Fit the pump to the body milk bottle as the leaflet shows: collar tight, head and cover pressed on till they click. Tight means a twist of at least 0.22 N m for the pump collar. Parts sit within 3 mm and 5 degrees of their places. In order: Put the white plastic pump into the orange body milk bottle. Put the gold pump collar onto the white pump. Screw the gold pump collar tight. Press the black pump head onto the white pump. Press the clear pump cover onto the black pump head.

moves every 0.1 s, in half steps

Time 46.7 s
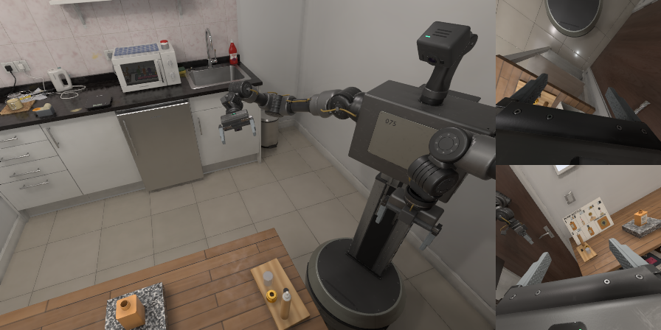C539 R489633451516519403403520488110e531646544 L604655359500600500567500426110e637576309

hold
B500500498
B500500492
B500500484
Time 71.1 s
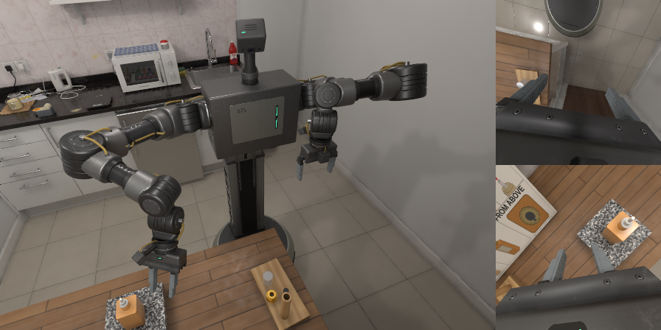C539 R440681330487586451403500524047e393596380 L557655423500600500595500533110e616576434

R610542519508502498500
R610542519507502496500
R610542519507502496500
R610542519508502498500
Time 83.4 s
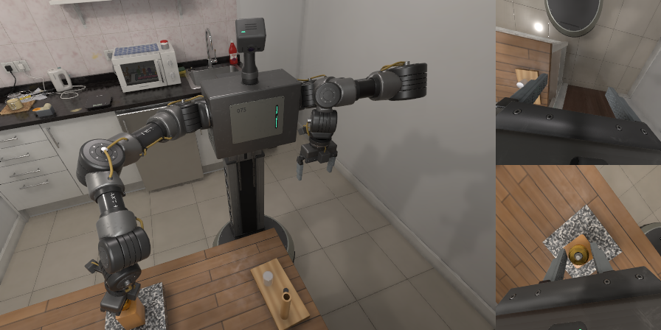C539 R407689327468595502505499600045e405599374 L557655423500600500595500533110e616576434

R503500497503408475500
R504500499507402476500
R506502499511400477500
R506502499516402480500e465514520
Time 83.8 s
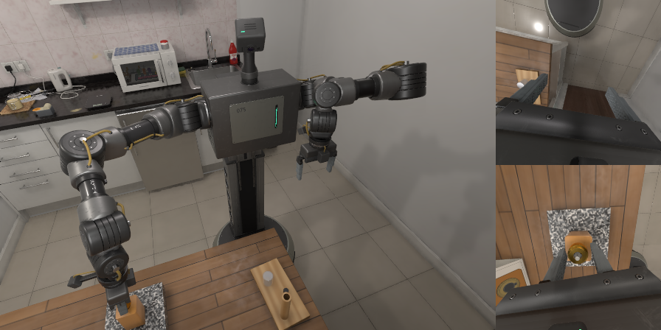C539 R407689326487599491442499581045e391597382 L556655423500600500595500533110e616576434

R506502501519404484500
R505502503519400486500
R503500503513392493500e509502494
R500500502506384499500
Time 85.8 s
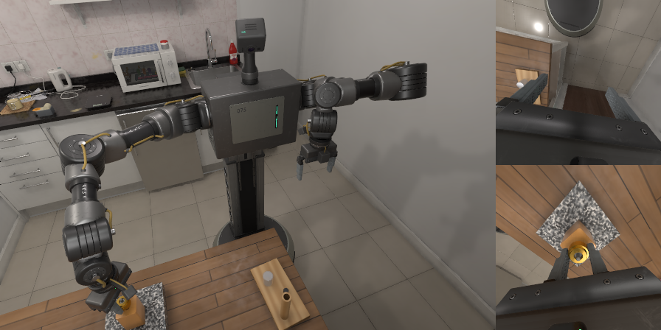C539 R408690326500600500471500404035e390601381 L557655423500600500595500533110e616576434

R500500500500624500500
R500500502500626500500
R500500502500626500500e498506500
R500500500500626500500
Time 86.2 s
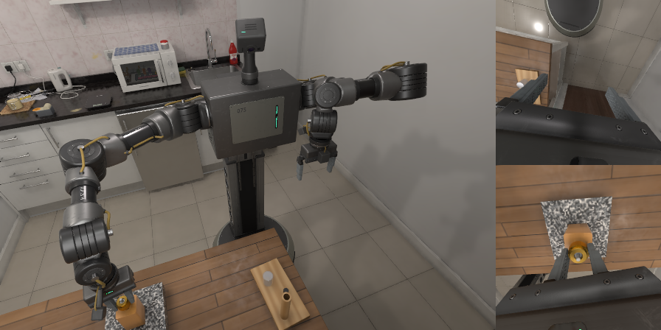C539 R408690326500600500408500461035e389604382 L557655423500600500595500533110e616576434

R500500500500626500500e502496500
R500500500500626500500
R500500500500626500500e500500500
R500500500500626500500e500500500
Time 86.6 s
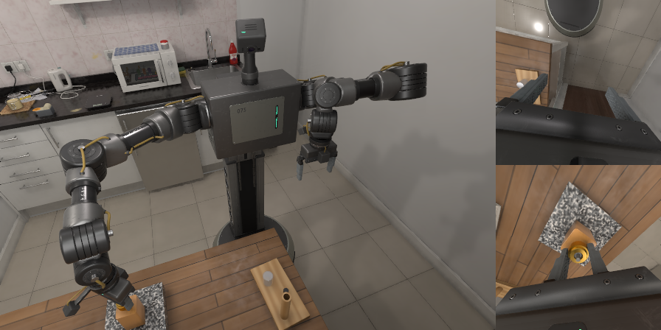C539 R408690326500600500412500547035e389604381 L557655423500600500595500533110e616576434

R500500500500624500500e502494500
R500500500500624500500
R500500500500624500500e500502500
R500500500500626500500e498494502
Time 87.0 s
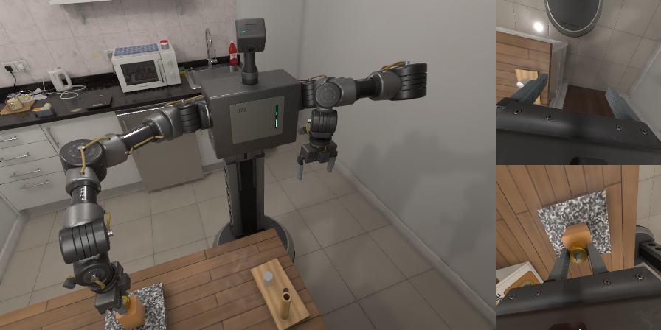C539 R408690327500600500479500598035e389604381 L557656423500600500595500533110e616576434

R500500500500624500500
R500500500500626500500e500500500
R500500500500626500500
R500500500500626500500e497498503
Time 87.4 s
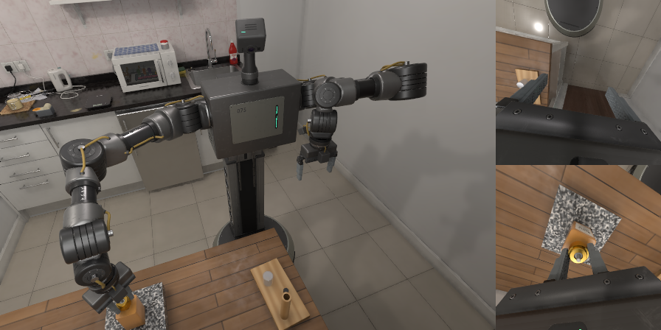C539 R408690327500600500562500578035e389604381 L557655423500600500595500533110e616576434

R500500500500626500500
R500500500500626500500e502494500
R500500500500626500500
R500500500500624500500e500500500
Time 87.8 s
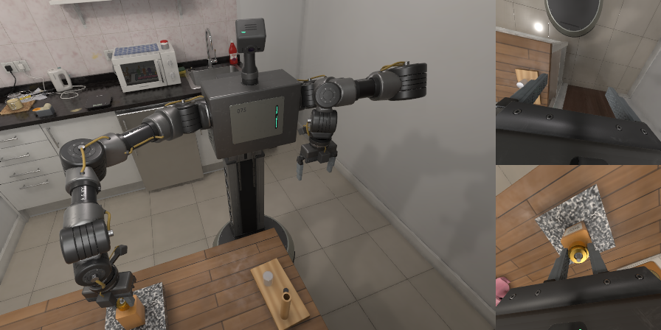C539 R408690327500600500600500502035e389604382 L557655423500600500595500533110e616576434

R500500500500626500500
R500500500500618500500
R500500500500576500500
R500500500500530500500
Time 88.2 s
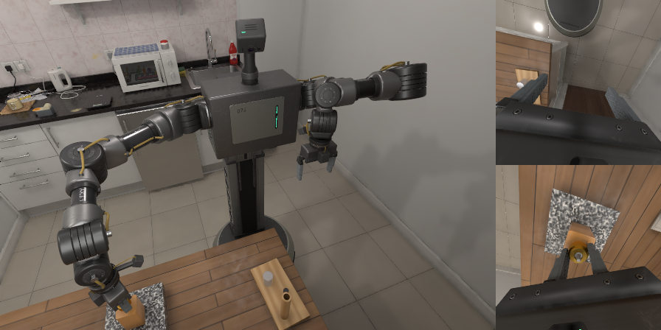C539 R408690326500600500574500433035e389606382 L557655423500600500595500533110e616576434

hold
hold
R500500500500500500514
R500500500500500500511
hold
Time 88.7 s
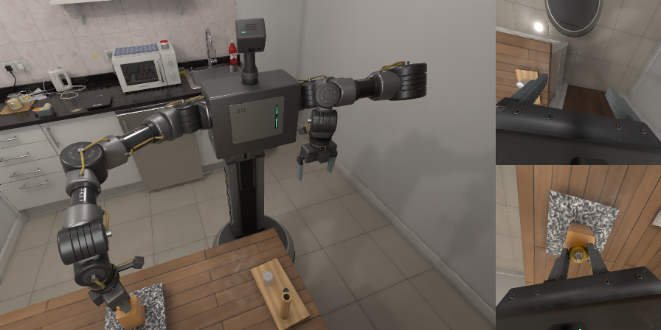C539 R408690326500600500572500431035e389606382 L557655423500600500595500533110e616576434

hold
R500500502500492500500
R500500502500452500500
R500498500500406500500
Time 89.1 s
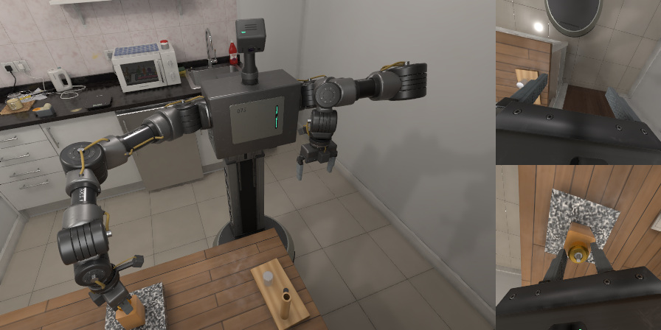C539 R408690327500600500581500441046e389606382 L557655423500600500595500533110e616576434

R500498500500382500500e504484499
R500498500498378500500
R502500500500376500500
R500500500500376500500e508478498
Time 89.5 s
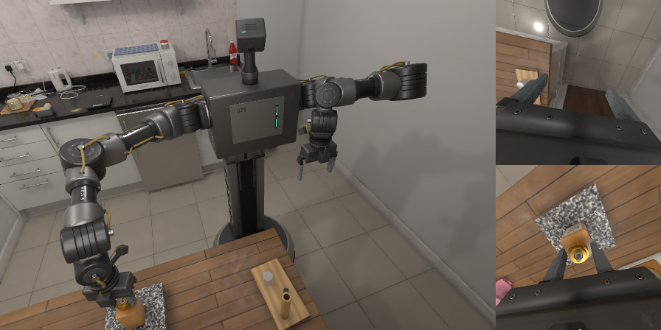C539 R408690327500600500598500521046e389603382 L557655423500600500595500533110e616576434

R500500500500376500500
R500498500500376500500
R500498502500378500500
R500500500498378500500e500498500
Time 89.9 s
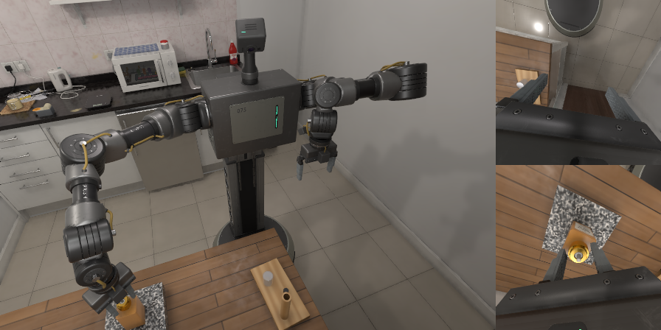C539 R408690326500600500546500589046e391599381 L557655423500600500595500533110e616576434

R500500500498376500500
R500500500500376500500e500500500
R500498500500376500500e500500500
R500500500500376500500
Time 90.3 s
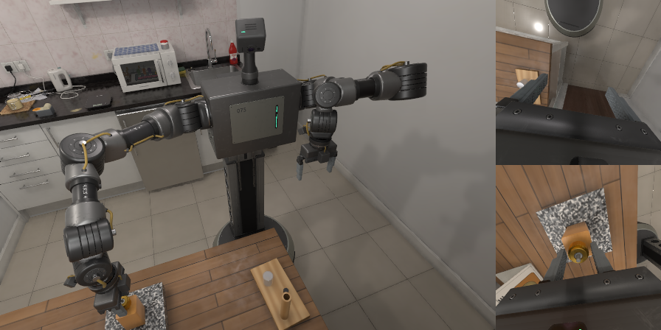C539 R408690326500600500473500596046e391599381 L557655423500600500595500533110e616576434

R500500502500374500500e500500500
R502498500500374500500
R500500500498378500500e496506501
R500500500498376500500
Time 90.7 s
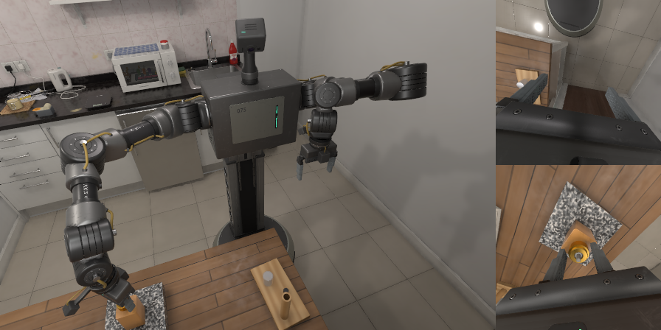C539 R409690326500600500405500530046e391599381 L557655423500600500595500533110e616576434

R498500502500376500500e498504500
R500498500500376500500
R500500500500378500500e498506500
R500500500500376500500
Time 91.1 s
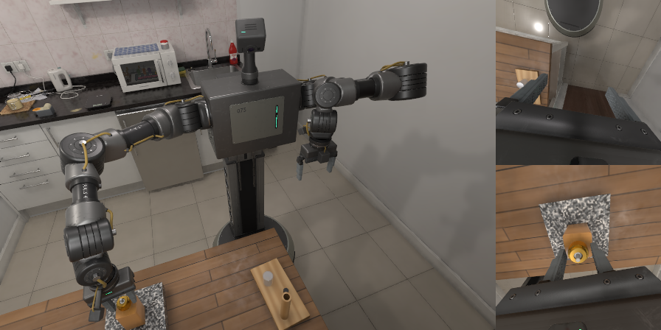C539 R408690326500600500415500447046e391599381 L557655423500600500595500533110e616576434

R500500500500374500500e500502500
R500498500500376500500
R500500502500376500500e498502500
R500498500500384500483
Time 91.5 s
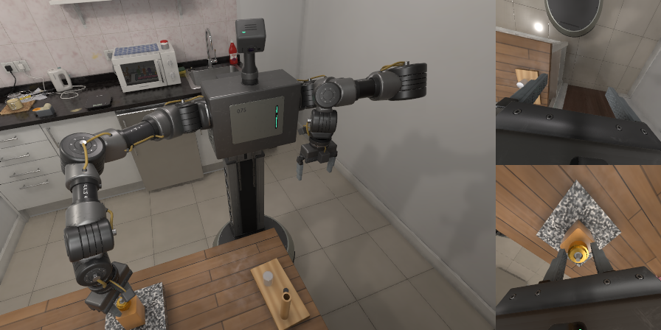C539 R408690326500600500487500401046e391599381 L557655423500600500595500533110e616576434

R500500500500424500500
hold
hold
hold
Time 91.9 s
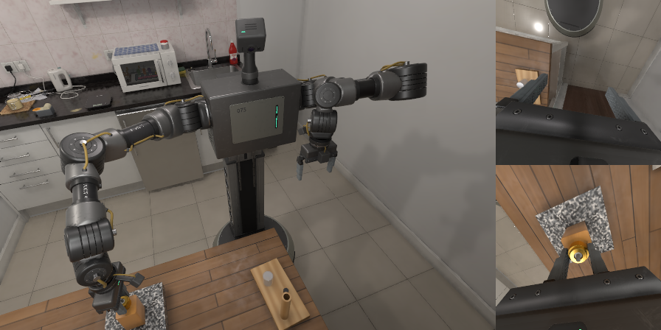C539 R408690326500600500520500402035e391599381 L557655423500600500595500533110e616576434

hold
R500500500500508500500
R500500500500548500500
R500500500500592500500
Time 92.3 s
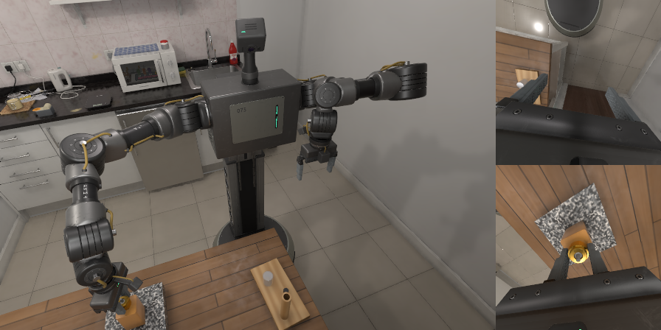C539 R408690326500600500498500400035e391599381 L557655423500600500595500533110e616576434

R500500500500618500500
R500500500500622500500
R500500502500624500500
R500500502500624500500
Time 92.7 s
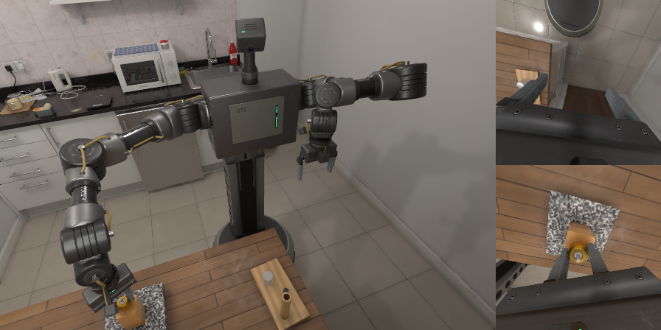C539 R408690327500600500423500436035e390603381 L557655423500600500595500533110e616576434

R500500500500626500500e500502500
R500500500500626500500
R500500500500624500500e502496500
R500500500500624500500
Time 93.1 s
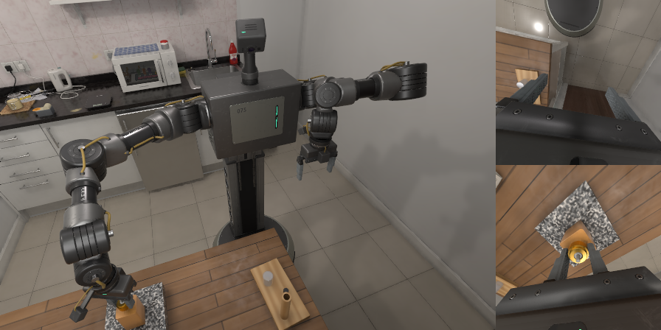C539 R408690327500600500402500518035e389604382 L557655423500600500595500533110e616576434

R500500500500624500500e500500500
R500500500500626500500e500498500
R500500500500624500500
R500500500500624500500e500500500
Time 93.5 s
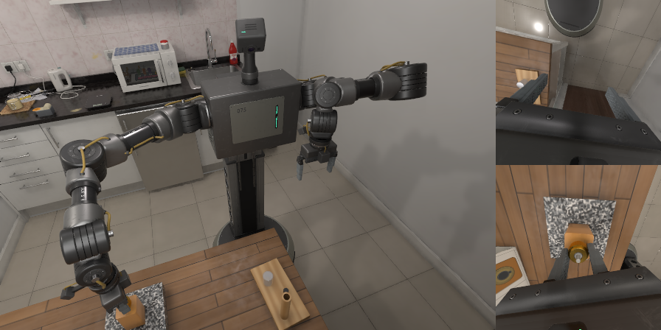C539 R408691327500600500450500587035e389604381 L557655423500600500594500533110e616576434

R500500500500624500500
R500500500500626500500e502494500
R500500500500624500500
R500500500500624500500e502496500
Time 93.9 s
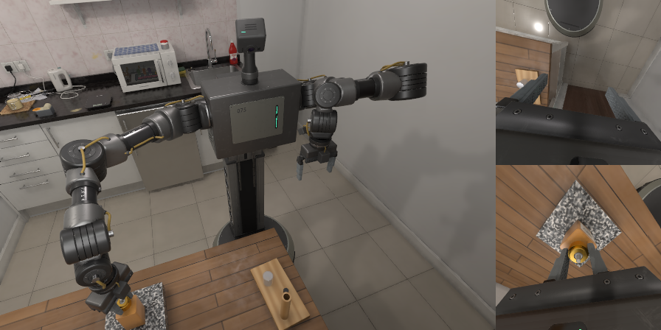C539 R408691327500600500535500594035e389604381 L557655423500600500595500533110e616576434

R500500500500624500500
R500500500500624500500e500498500
R500500500500624500500e500498500
R500500500500622500500
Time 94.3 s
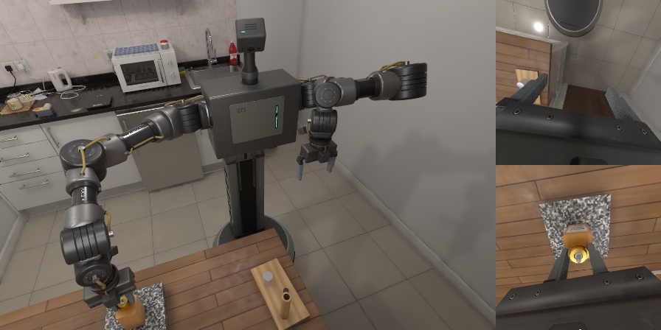C539 R408691327500600500594500534035e389604381 L557655423500600500595500533110e616576434

R500500500500624500500e500502500
R500500500500624500500
R500500500500626500500e498506500
R500500500500618500500
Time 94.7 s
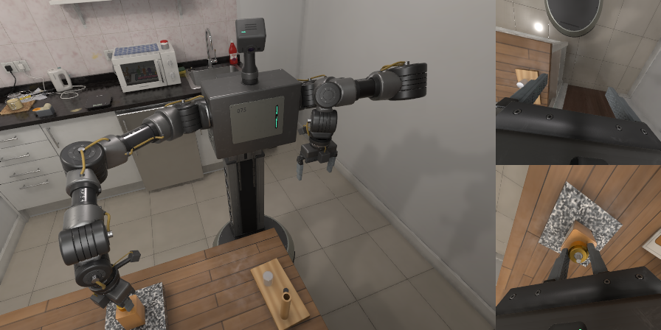C539 R408691326500600500587500450035e389605381 L557655423500600500595500533110e616576434

R500500500500576500500
R500500500500532500500
hold
hold
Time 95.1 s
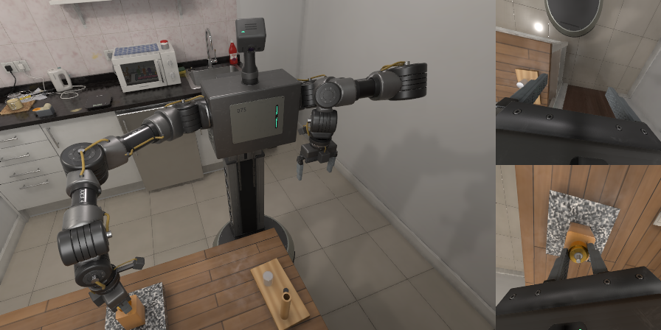C539 R408691326500600500572500431035e389607381 L557655423500600500595500533110e616576434

R500500500500500500514
R500500500500500500511
hold
hold
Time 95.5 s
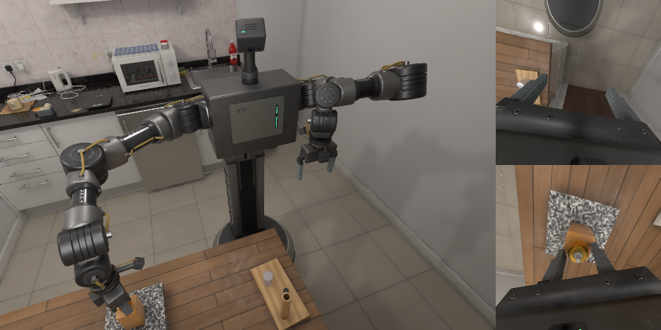C539 R408691326500600500572500431046e389607381 L557655423500600500595500533110e616576434

R500498502500492500500
R500498502500452500500
R500500500500408500500e504486499
R500500500500384500500
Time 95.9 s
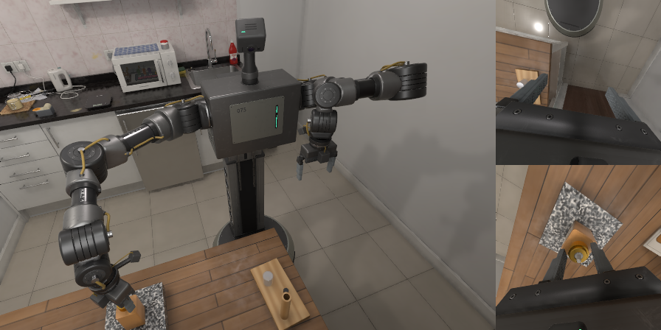C539 R408691326500600500594500466046e389605381 L557655423500600500595500533110e616576434

R502500500500378500500
R502500502500376500500
R500500500500378500500e502482502
R498498500500378500500
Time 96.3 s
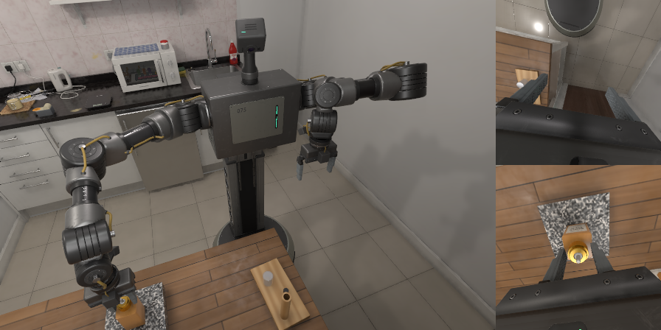C539 R408691326500600500587500550046e390603381 L557655423500600500595500533110e616576434

R500498500500378500500
R500500500500380500500
R500500500500378500500
R500500500500378500500e498496502
